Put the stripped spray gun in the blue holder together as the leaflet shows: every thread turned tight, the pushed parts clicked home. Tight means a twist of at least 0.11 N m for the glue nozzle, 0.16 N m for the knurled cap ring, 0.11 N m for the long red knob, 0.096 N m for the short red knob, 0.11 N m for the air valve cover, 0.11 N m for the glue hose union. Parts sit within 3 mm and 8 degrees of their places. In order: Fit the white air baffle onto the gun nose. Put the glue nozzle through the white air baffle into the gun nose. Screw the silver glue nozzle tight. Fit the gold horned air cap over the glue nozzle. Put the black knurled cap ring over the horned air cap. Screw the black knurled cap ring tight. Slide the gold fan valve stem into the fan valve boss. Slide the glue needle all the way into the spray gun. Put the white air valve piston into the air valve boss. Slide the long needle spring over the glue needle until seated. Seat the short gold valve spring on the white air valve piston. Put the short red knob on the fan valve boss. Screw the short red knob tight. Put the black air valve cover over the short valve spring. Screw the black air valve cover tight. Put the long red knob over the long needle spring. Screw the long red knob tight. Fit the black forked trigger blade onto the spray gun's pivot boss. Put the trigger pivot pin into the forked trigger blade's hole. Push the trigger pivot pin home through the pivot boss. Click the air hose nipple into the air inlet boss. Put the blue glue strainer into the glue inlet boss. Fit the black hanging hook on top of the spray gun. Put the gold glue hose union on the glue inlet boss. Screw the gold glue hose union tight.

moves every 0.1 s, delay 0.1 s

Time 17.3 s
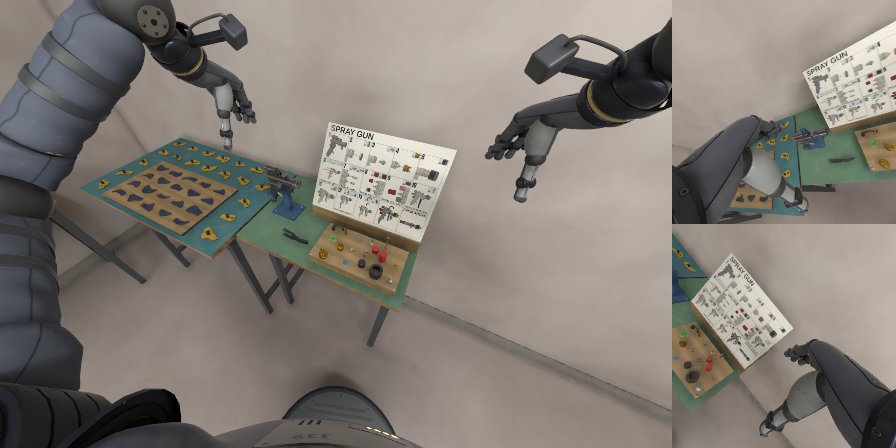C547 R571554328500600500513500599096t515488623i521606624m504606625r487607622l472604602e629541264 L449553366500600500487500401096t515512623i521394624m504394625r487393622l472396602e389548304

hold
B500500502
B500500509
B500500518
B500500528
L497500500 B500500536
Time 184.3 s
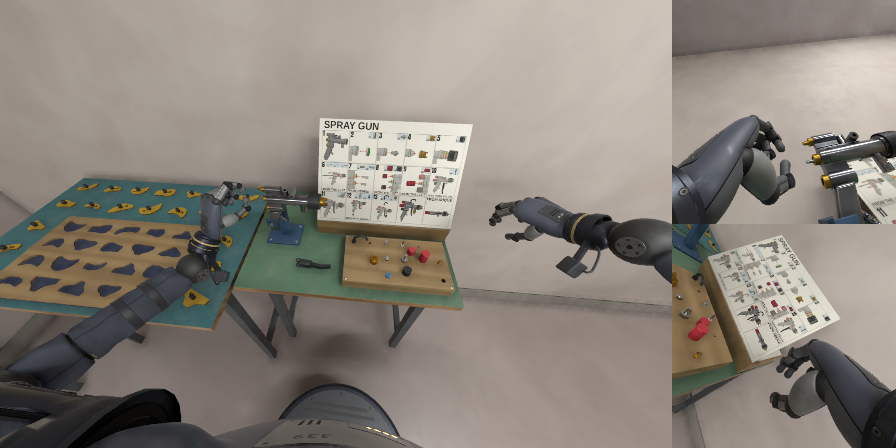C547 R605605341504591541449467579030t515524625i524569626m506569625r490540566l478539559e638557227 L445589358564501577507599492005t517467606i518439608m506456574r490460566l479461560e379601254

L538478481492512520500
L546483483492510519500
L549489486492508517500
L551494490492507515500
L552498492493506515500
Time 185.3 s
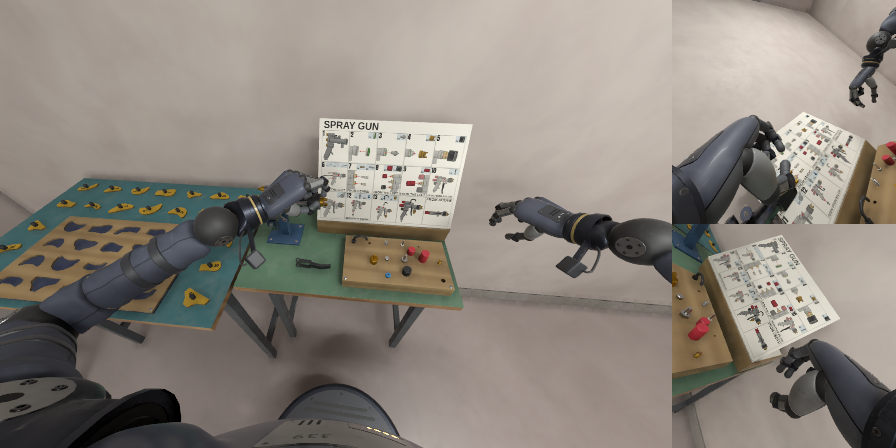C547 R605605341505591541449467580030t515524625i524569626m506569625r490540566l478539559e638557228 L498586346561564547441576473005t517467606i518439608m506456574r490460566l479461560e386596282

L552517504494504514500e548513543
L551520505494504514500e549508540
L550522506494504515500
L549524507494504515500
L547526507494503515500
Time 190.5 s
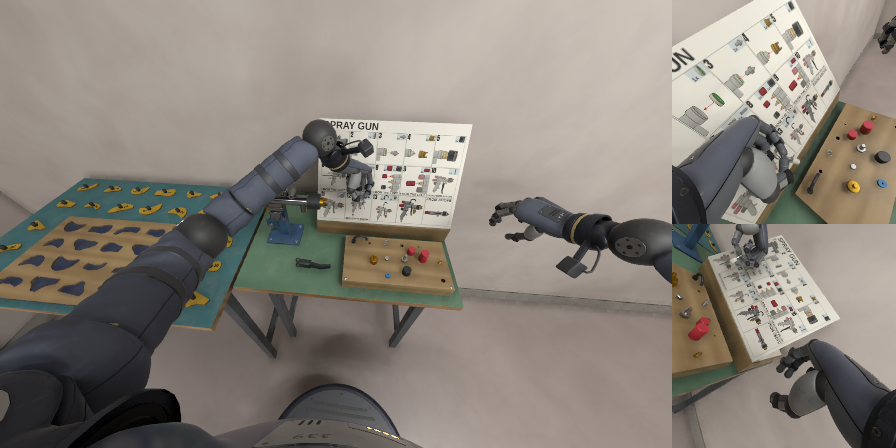C547 R604605341504591541449467579030t515524625i524569626m506569625r490540566l478539559e638557228 L516603368520593470440487421000t517463606i520447608m507456567r491459560l479459554e433584318

L446491510485485496500
L445492508485485495500
L444495505485485495500
L444497503484485495500
L444498500484485494500e469498487
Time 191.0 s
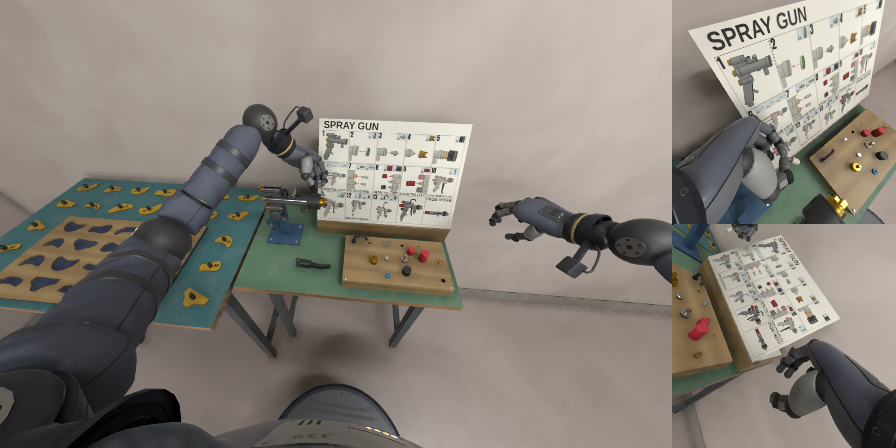C547 R604605341504591541449467579030t515524625i524569626m506569625r490540566l478539559e638557228 L487598373539579453463467413000t517463606i520447608m507456567r491459560l479459554e416583314

L444499496484485493500
L444501492483484492500
L446504489482484492500
L451506486482483491500
L457507483482483490500
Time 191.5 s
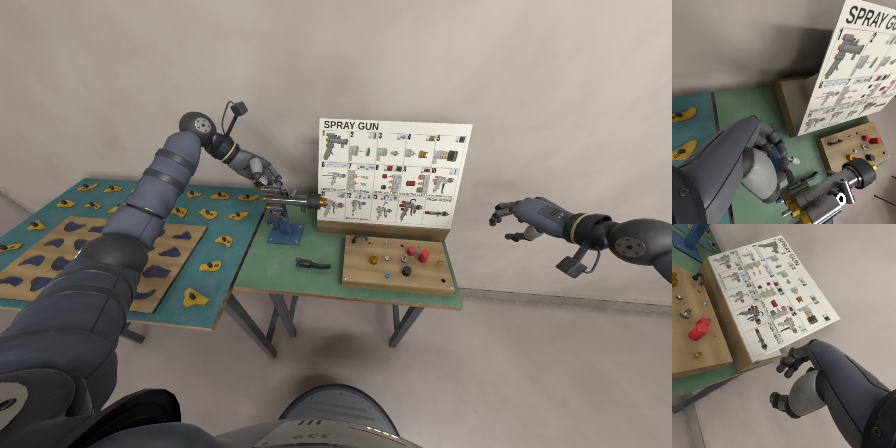C547 R605605341504591541449467579030t515524625i524569626m506569625r490540566l478539559e638557228 L455598370567553448484441421000t517463606i520447608m507456567r491459560l479459554e396585301

L465508481482483490500
L473508480483482490500
L484508480484482490500t502498499r499499499l500500499
L494507482484482489500
L505506487486483490500e486506473
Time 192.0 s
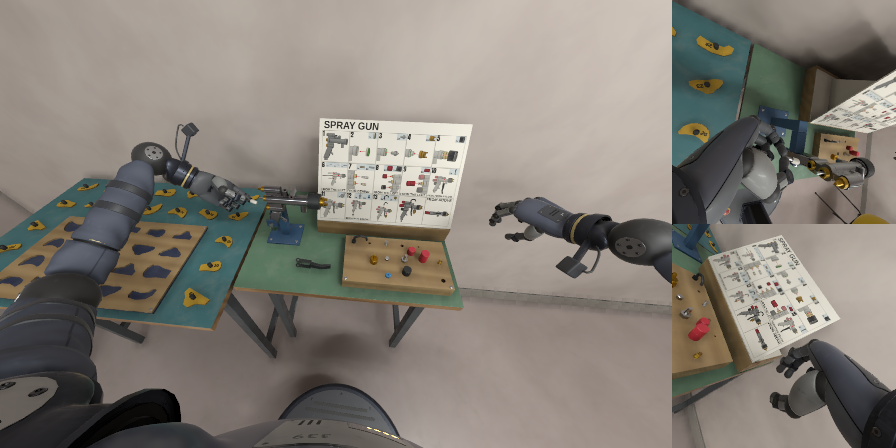C547 R605605341504591541449467579030t515524625i524569626m506569625r490540566l478539559e638557228 L441601360590523463495420440000t518463606i520447608m507456567r490458559l479459554e384591283

L512504491489487492500
L513502495494493496500
L510500498
L506500500
hold
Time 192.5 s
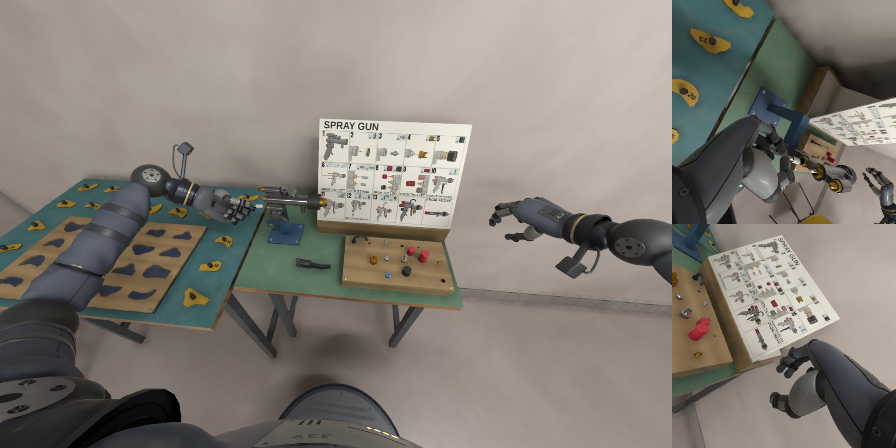C547 R604605341504591541449467580030t515524625i524569626m506569625r490540566l478539559e638557228 L446602357597510476496413450000t519463606i520447608m507456567r490458559l478459553e381592278

hold
hold
hold
L501500500500498500500
L502500500
L503500500500499501500t499498499i500503498
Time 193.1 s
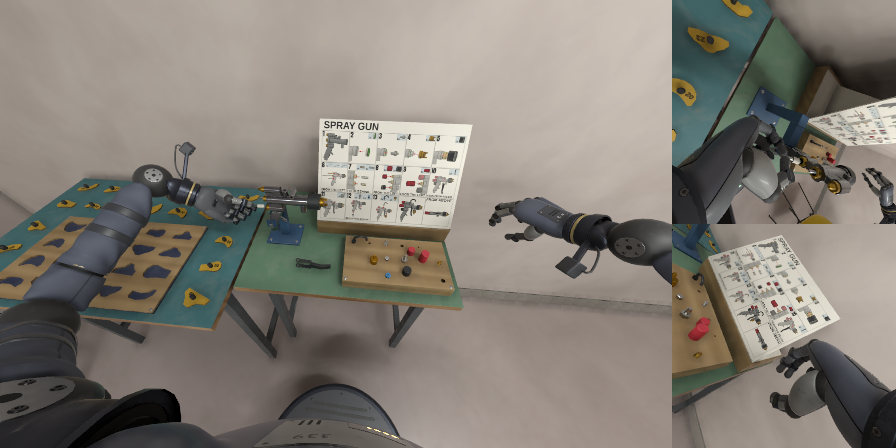C547 R604605341504591541449467579030t515524625i524569626m506569625r490540566l478539559e638557228 L447602357597510477497413450000t519463606i520447608m507456567r490458559l478459553e381592278

L504500500
L505500499
L505500499
hold
L501499500
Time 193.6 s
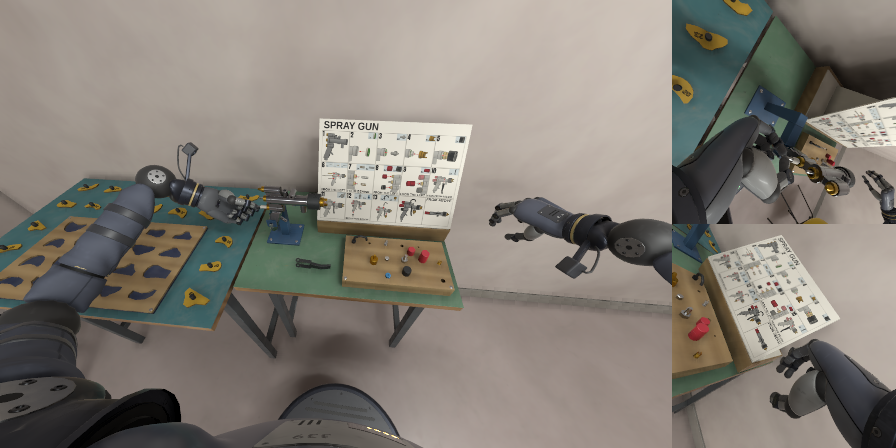C547 R604605341504591541449467579030t515524625i524569626m506569625r490540566l478539559e638557228 L449602357597511478498413450000t518463606i519447607m507456567r490458559l478459553e381593278

hold
hold
hold
L501500500
L503500500
L503500499
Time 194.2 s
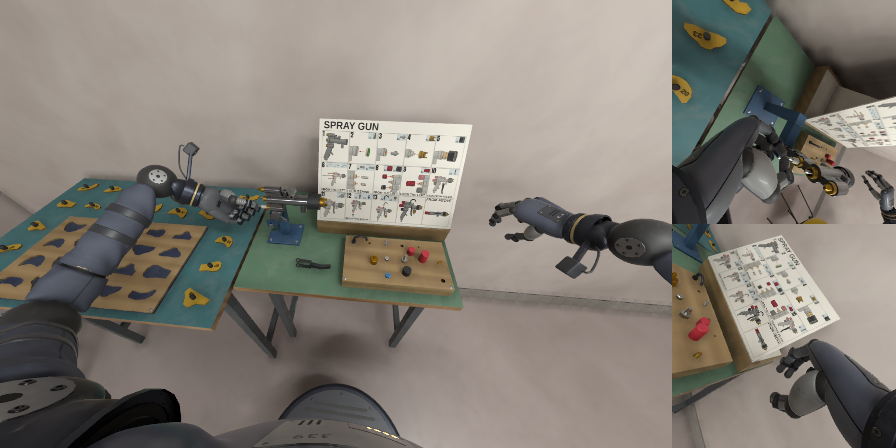C547 R604605341504591541449467579030t515524625i524569626m506569625r490540566l478539559e638557228 L450602357597511478498413450000t518463606i519447607m507456567r490458559l478459553e382593278

L502500499
L501500500
hold
hold
hold
L504500499500498502500
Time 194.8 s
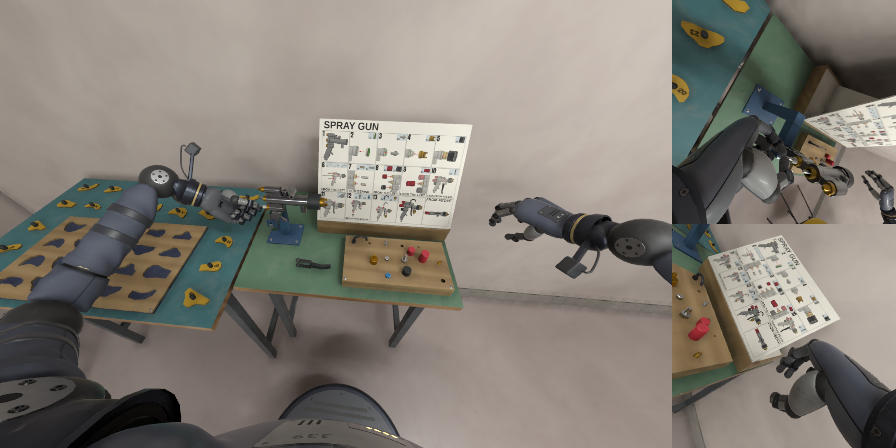C547 R604605341504591541449467579030t515524625i524569626m506569625r490540566l478539559e638557228 L450602357597511478498413450000t518463606i519447607m507456567r490458559l478459553e382593278

L508499498501497504500
L510500498
L509500499
L507500500
L505500500
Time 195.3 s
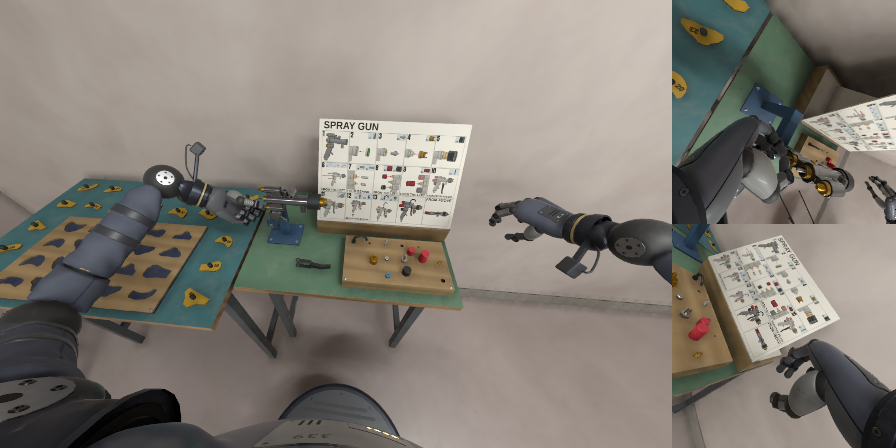C547 R604605341504591541449467579030t515524625i524569626m506569625r490540566l478539559e638557228 L454602356597514480503414449000t518463606i519447607m507456567r490458559l478459553e382593278

hold
hold
hold
L500500500t500499500i500501499
Lt500500499i500501500
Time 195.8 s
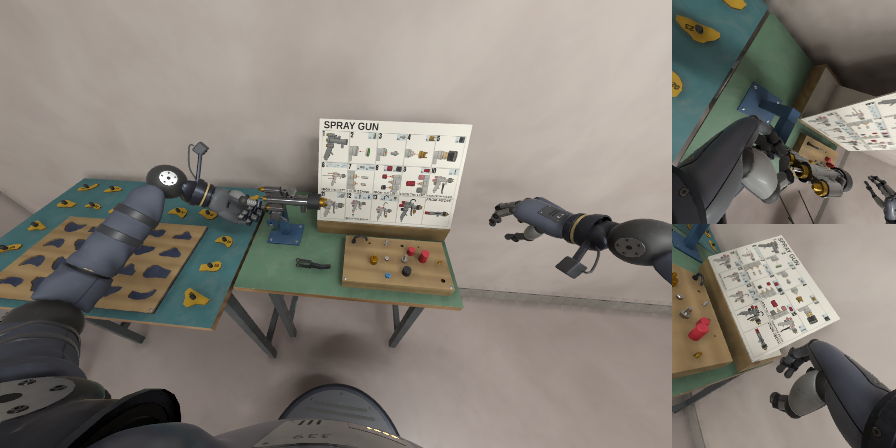C547 R604605341504591541449467579030t515524625i524569626m506569625r490540566l478539559e638557228 L456602356597514480502414449000t518463606i519447607m507456567r490458559l478459553e382593279

Lt500502500i500498500
Lt500503500i500497500
Lt500503500i500496500
Li499496500m500500501r500500501l500500501
Lt500500501i499496500m500500504r500502503l500501502
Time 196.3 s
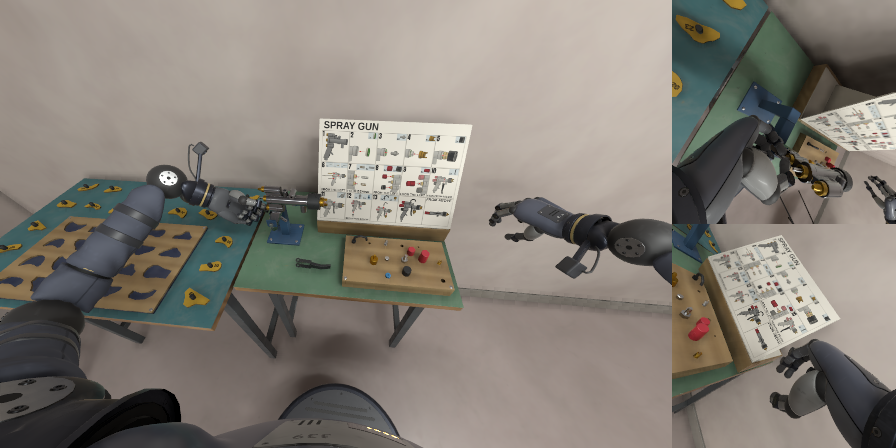C547 R604605341504591541449467579030t515524625i524569626m506569625r490540566l478539559e638557228 L456602356597514480502414449001t518466606i519443608m507456567r490458559l478459553e382593279

Lm500500506l501502503
L493500501500501501500t500503500i499495500r500502503l501501503
L480499503500502502500t500504501r500500502l501501503
L479496512502505506500t500503500m500500502r500500502
L490490525505511512500r500500502l500500502
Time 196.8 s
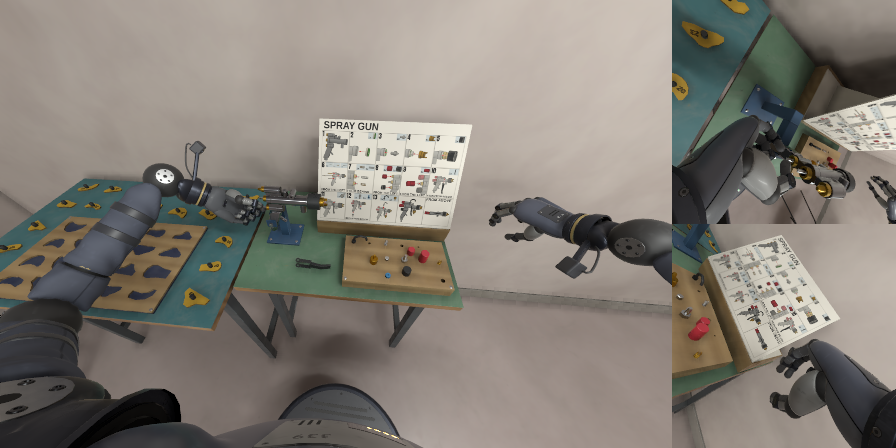C547 R604605341504591541449467579030t515524625i524569626m506569625r490540566l478539559e638557228 L452602357597516479503414449007t518468606i518437608m507456572r490460563l479461557e381592279

L511486532507514517500r500500502
L533487531509513519500
L548489524510512518500
L553492517510511517500
L554495511510510516500r500500501
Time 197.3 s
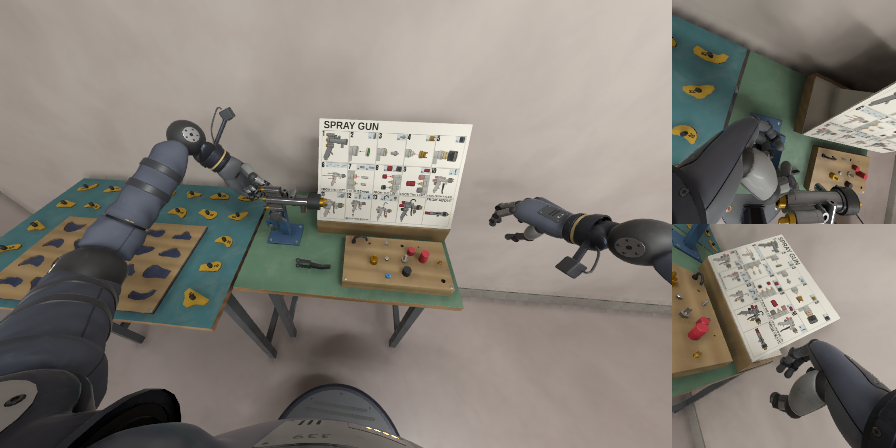C547 R604605341505591541449467580030t515524625i524569626m506569625r490540566l478539559e638557227 L460597370581545463513424436008t518469606i518436608m507457574r490460565l478461559e396584301

L555498506511510515500
L556502501511510515500
L556504497511509514500
L555506493511509514500
L554509490511510514500
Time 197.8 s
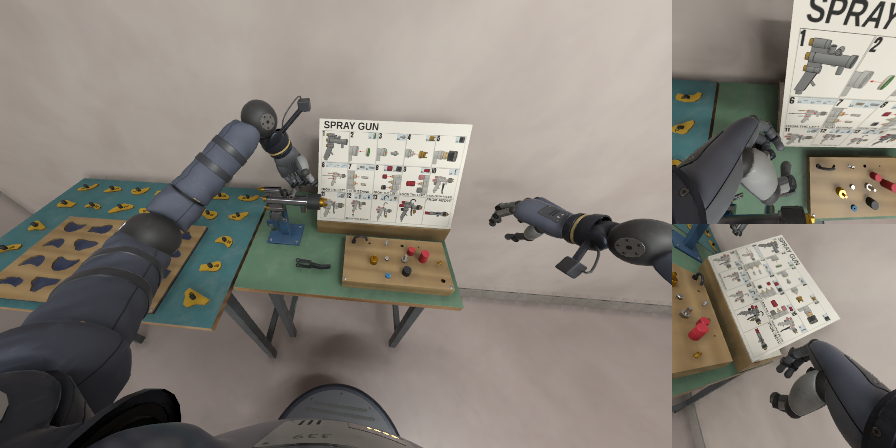C547 R604605341505591541449467580030t515524625i524569626m506569625r490540566l478539559e638557227 L489598373556573461519443420008t518470606i518436608m507457574r490460566l478461559e416579315

L553512488511510514500e537492512
L551514485511510514500
L549517482512510515500
L548521480512511515500
L544524479513512515500
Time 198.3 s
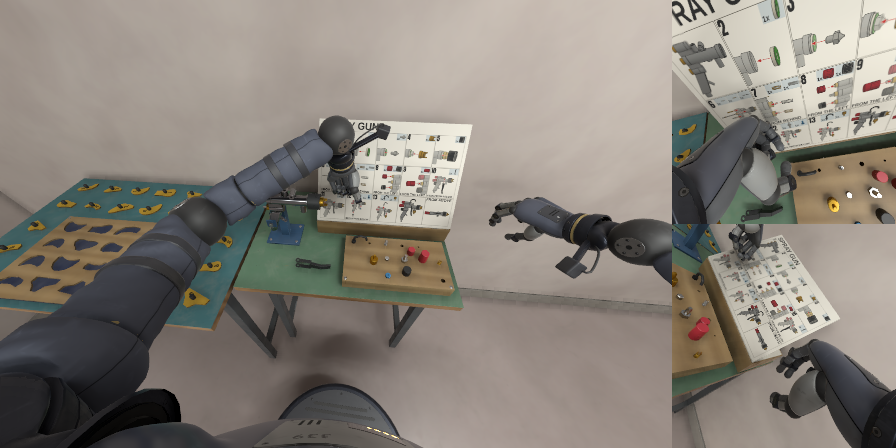C547 R604605341505591541449467580030t515524625i524569626m506569625r490540566l478539559e638557228 L517606366527592471514467407008t518470606i518436608m507457574r490460566l478461559e438576321

L538526480513512516500
L531527482512512515500
L524527485511511514500
L516526489510510512500e521502496
L509523493509509510500e513502497
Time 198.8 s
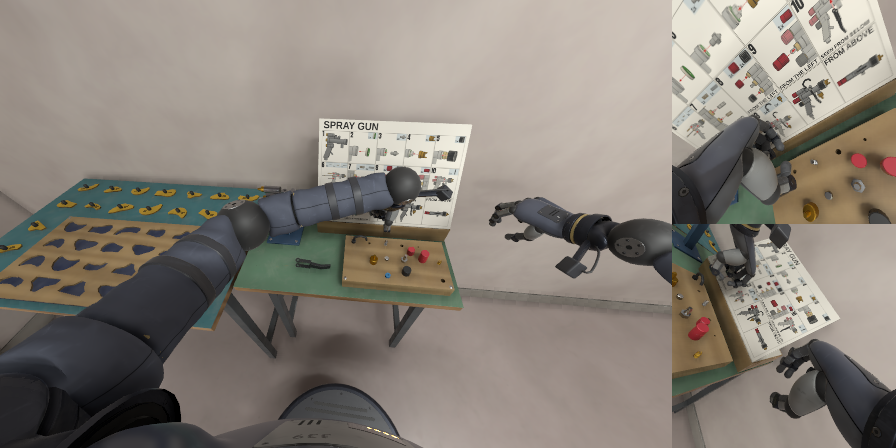C547 R604605341504591541449467580030t515524625i524569626m506569625r490540566l478539559e638557228 L536622356492599493497493400008t518470606i518436608m507457574r490460566l478461559e460577319

L504518496506506507500
L501512498
L499507500
hold
L500501500
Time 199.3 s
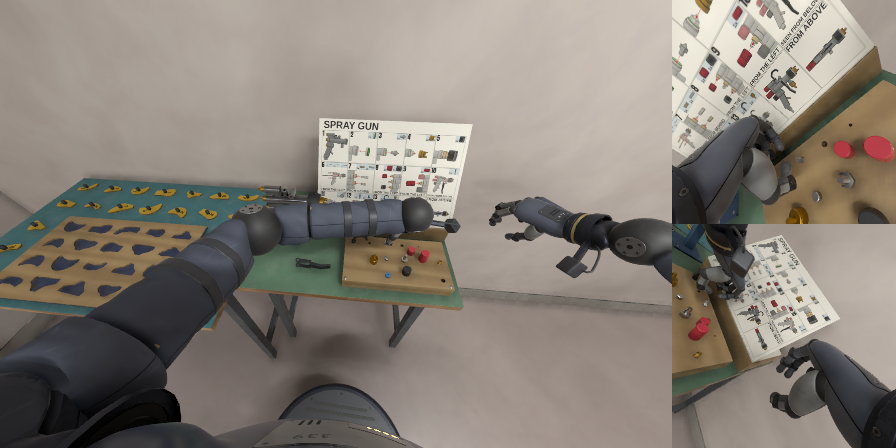C547 R604605341504591541449467579030t515524625i524569626m506569625r490540566l478539559e638557228 L537629355483599501490500401008t518470606i518436608m507457574r490460566l478461559e462579318

hold
hold
hold
L500507500501500500500
L500514500
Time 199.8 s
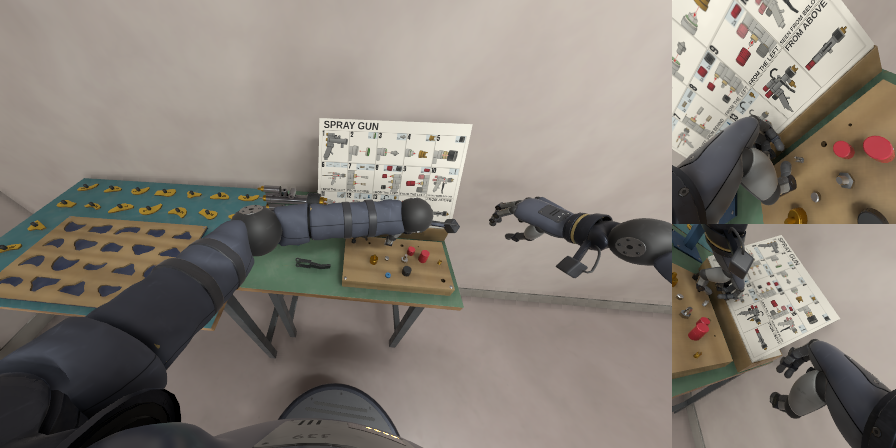C547 R604605341504591541449467579030t515524625i524569626m506569625r490540566l478539559e638557228 L537630355483599502490500401008t518470606i518436608m507457574r490460566l478461559e462580318

L500517500
L500516500t500496500i501504500
L500513500t500495500i501505500
L500507500
L500503500i500505500
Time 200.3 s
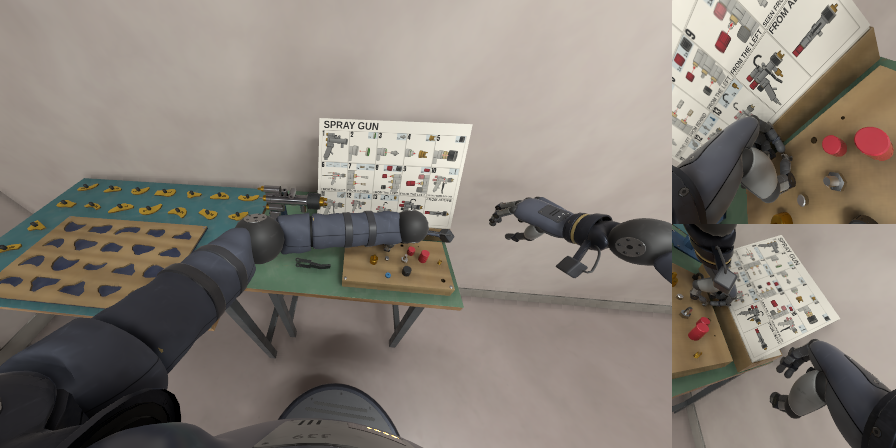C547 R604605341504591541449467580030t515524625i524569626m506569625r490540566l478539559e638557227 L537638355483599502490500401002t518466606i518440608m507457574r490460566l478461559e463583316

Lt500499500i500505500
Lt500499500i500505500
Lt500501499i500500499
Lt500499498i500501498m500500498r500499498l501499498
Lm500500497r500500497
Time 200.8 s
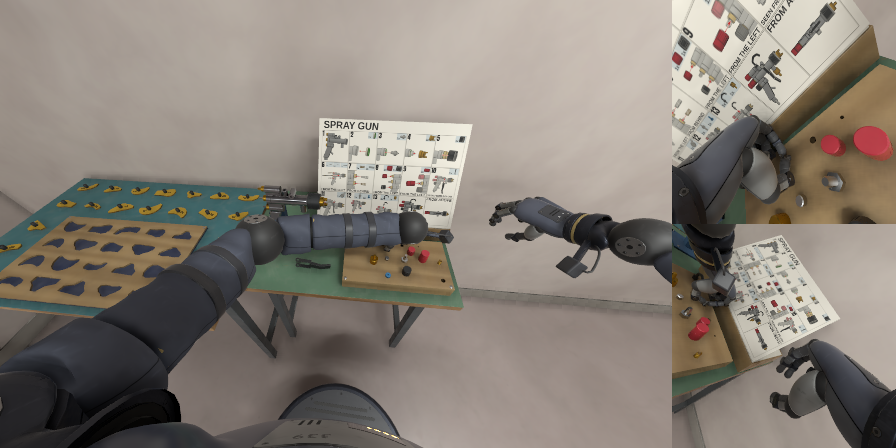C547 R604605341504591541449467579030t515524625i524569626m506569625r490540566l478539559e638557228 L537638355483599502490500401000t517466606i519444608m507457574r490460566l478461559e463583316

Lt500497499i500503500m500500497r500500497l501500497
Lm500500497r500500497l500500498
Lm500500497r500500497l500500498
Lt501497499m500500497l500499498
L500498500i501503498m500500497r500499498
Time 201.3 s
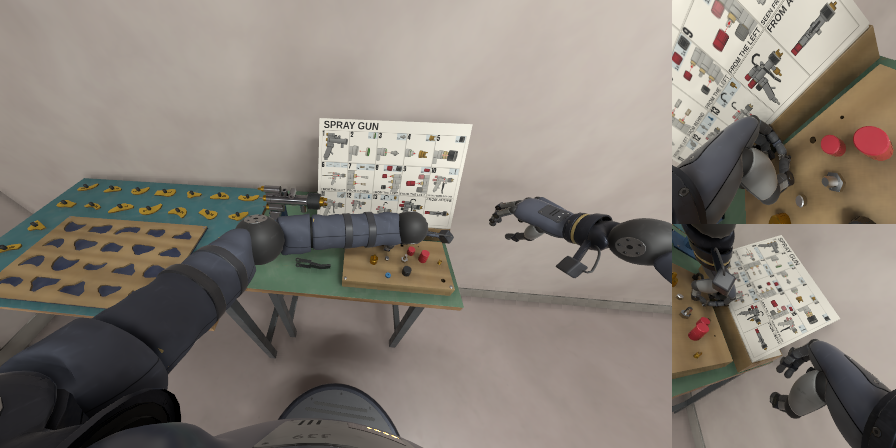C547 R604605341504591541449467579030t515524625i524569626m506569625r490540566l478539559e638557228 L537638355483599502490500401000t517465606i519445608m507456569r490460561l479460555e463583316

L500491500l500499499
L499482500499500499500r500499498l500500499
L495472503495497494500t500497499m500499499l500500499e489488507
L489466507490494488500i500503499r500499499e479487509
L479465512486491484500
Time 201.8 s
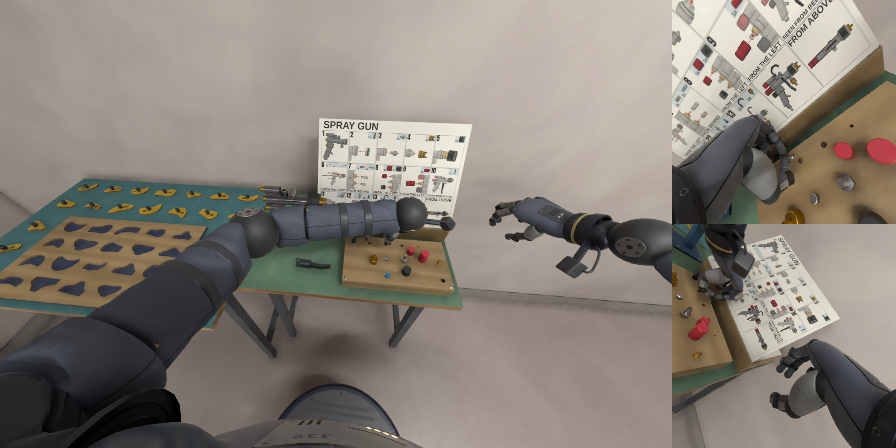C547 R604605341504591541449467579030t515524625i524569626m506569625r490540566l478539559e637557228 L536629356489599497493496400000t518464606i519445607m507456566r490459559l478459553e460581318

L468466517484490482500i500502499m500500501
L460469519485490483500
L455473519486490484500t501496498i501503498
L452477517487490485500t501497499
L450480515488490486500m500500499
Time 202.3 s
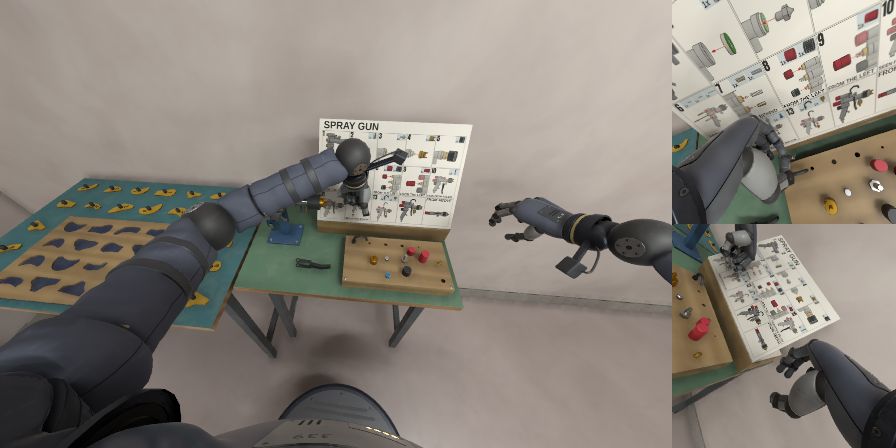C547 R604605341504591541449467579030t515524625i524569626m506569625r490540566l478539559e638557228 L515611365527591469507467406000t518464606i519445608m507456567r490458559l478459553e434579320

L449483513489490487500t500498499i500503499m499500500e458500492
L448484511489490488500r500500501l501500501e460498491
L447486508489491488500m500500501
L447488506489491488500t500497499
L446489503489490489500
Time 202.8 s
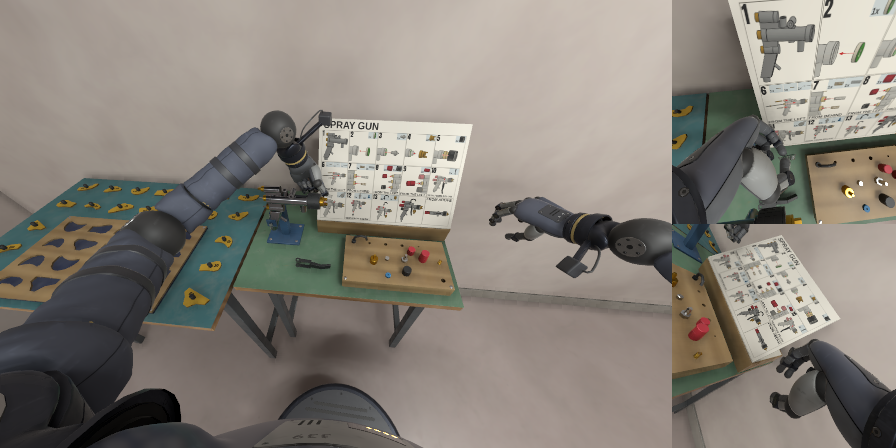C547 R604605341504591541449467579030t515524625i524569626m506569625r490540566l478539559e638557227 L491602370551576460512448416000t518465606i519445608m506456567r490458560l479459554e416579315

L446490500488490489500
L446491498488490488500
L446493495488490488500
L446494491487490488500
L448495487486489488500e470499475
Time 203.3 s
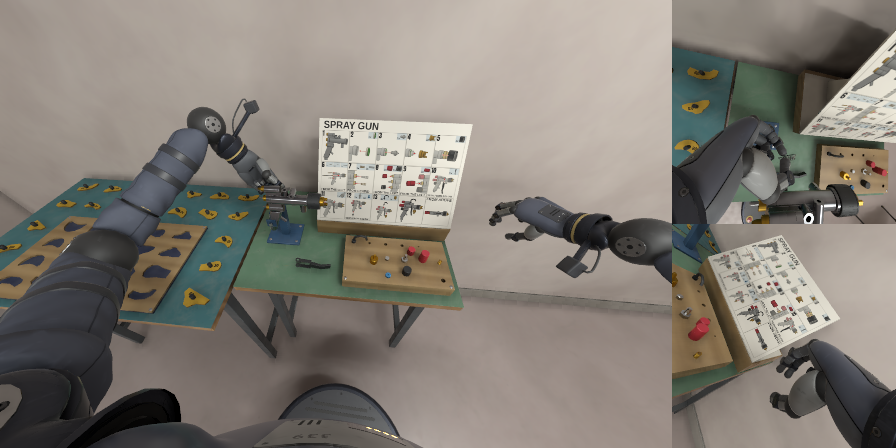C547 R604605341504591541449467579030t515524625i524569626m506569625r490540566l478539559e638557227 L462596369574553458513427433000t518464607i519445608m507456567r490458560l479459554e398581305

L453497484485488487500e471499473
L460498481484488486500m500500501
L472500480483488486500t501496498i501503498
L485501481482488486500i501504498m500500499r500500499
L500501486484490488500l500500499
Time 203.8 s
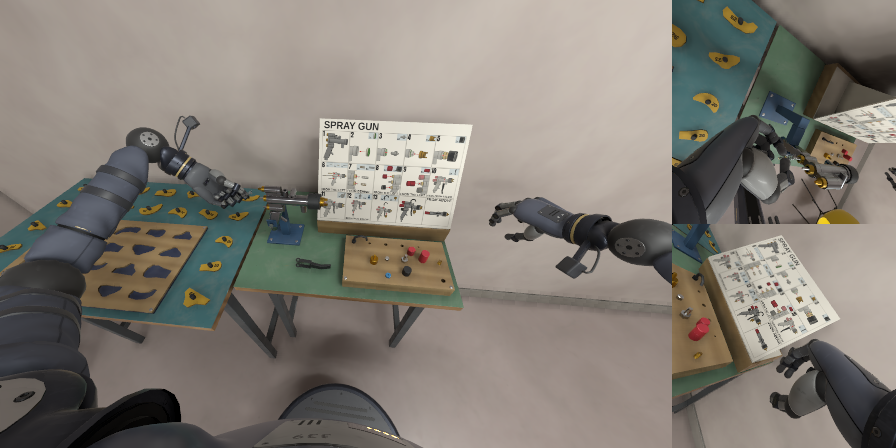C547 R605605341504591541449467579030t515524625i524569626m506569625r490540566l478539559e638557228 L442594360592520466505408460000t518464607i519445608m507456568r490458560l479459554e384582290

L511501492488493491500t500495498m500500498r499499498
L514501496494496495500t500496498
L511501498t500497499i500503499
Lm500500501r500501501l500500501
L502500500i500503498m500500502
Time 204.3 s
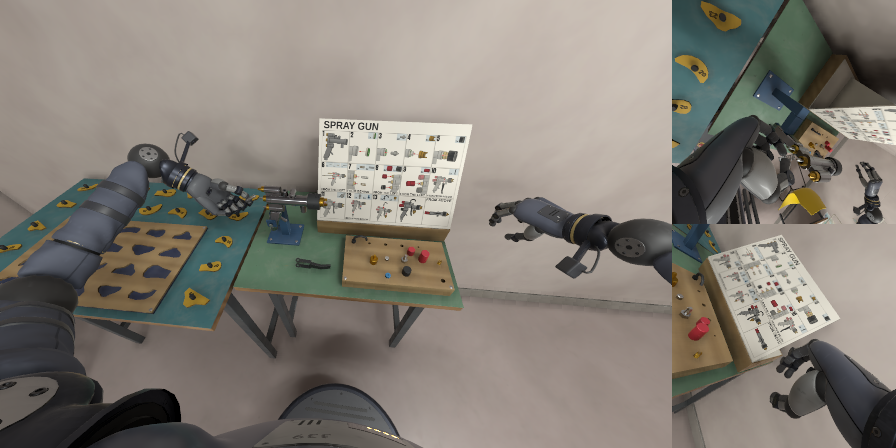C547 R604605341504591541449467579030t515524625i524569626m506569625r490540566l478539559e638557228 L446594357596505474498404474000t518464607i519445609m507456566r490458558l478459553e381585285

Lr500501502
hold
hold
L500499501504505502500
L500499502508509503500
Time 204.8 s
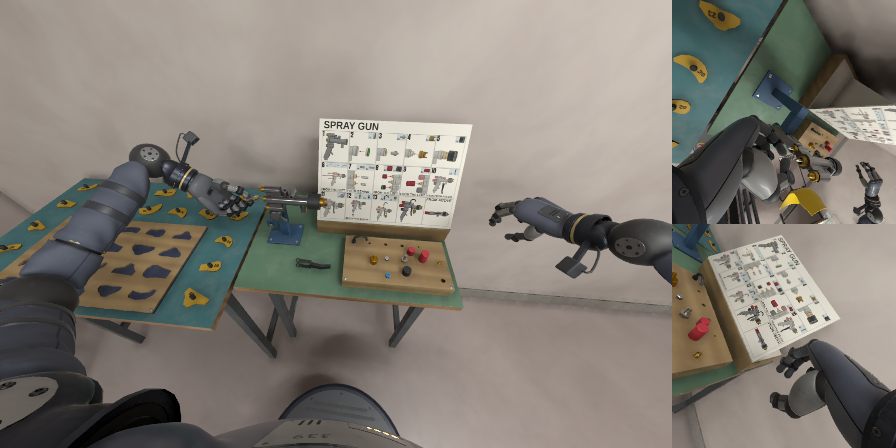C547 R604605341504591541449467579030t515524625i524569626m506569625r490540566l478539559e638557228 L446594357596505473498404473000t518465607i519446608m507456567r490459560l478459554e382585285

L500499502510511504500
L500499502510511505500
L500499502510510505500
L501499501510510504500
L501499501511511504500
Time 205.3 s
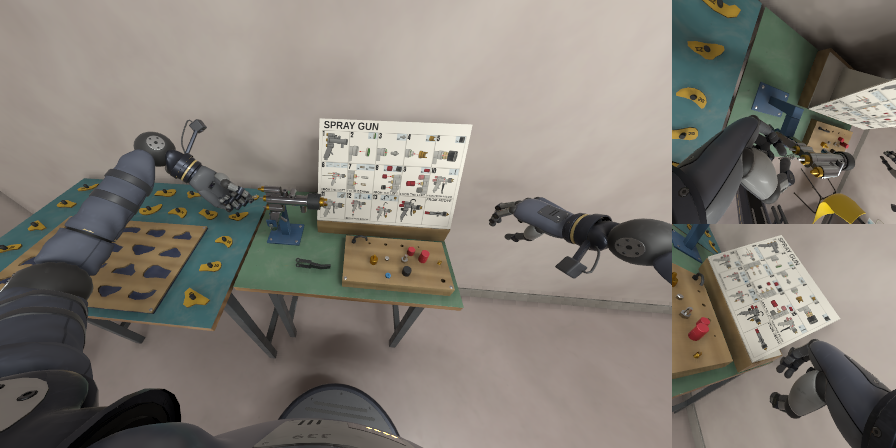C547 R604605341504591541449467579030t515524625i524569626m506569625r490540566l478539559e638557228 L446594357588519457498410456000t518465607i519446608m507456567r490459560l478459554e385584290

L500499501510511504500
L500498502510511504500
L501499502510510504500
L501499501510510504500
L501499500509509504500
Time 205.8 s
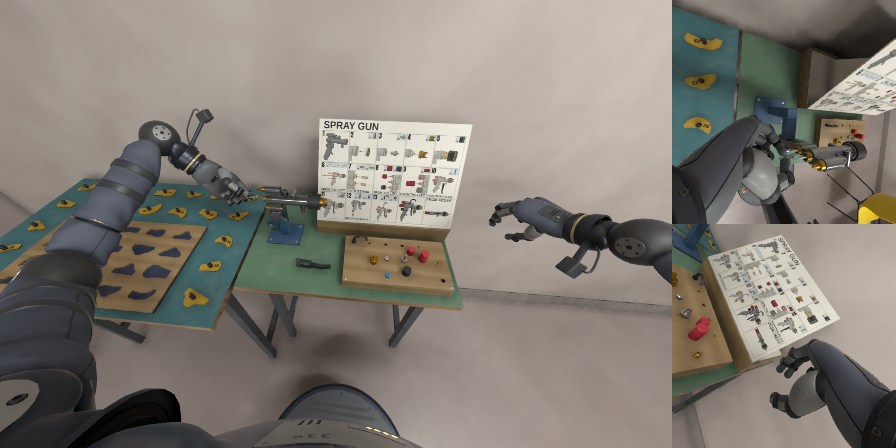C547 R604605341504591541449467580030t515524625i524569626m506569625r490540566l478539559e638557227 L446594358576535445494420440000t518465607i519446608m507456567r490459560l478459554e387582294

L501499500506506502500
hold
hold
L499500500500500500500
hold
hold
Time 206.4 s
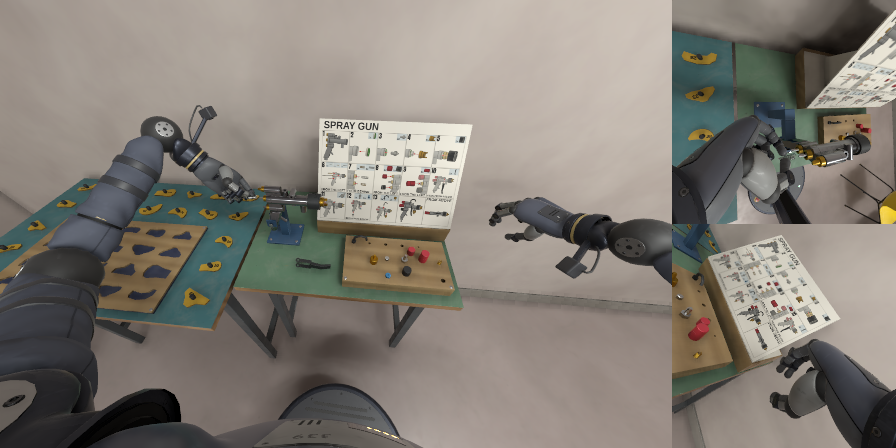C547 R605605341504591541449467579030t515524625i524569626m506569625r490540566l478539559e638557228 L446594358571541442491424435000t518465607i519446608m507456567r490459560l478459554e388581296

L502500500
L504500500
L504500500
L504500500
L504500499
